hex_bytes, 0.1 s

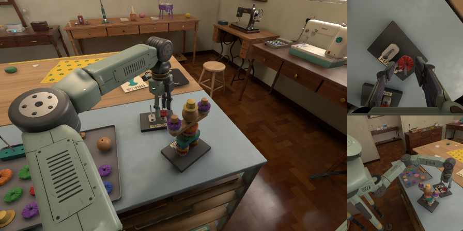R -47 423 548, 0 100 0, 53 0 85, 50. Base. Camera 1338, 0 64 77, 100 0 0

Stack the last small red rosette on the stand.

7FE7FA72F80080080095C800800800
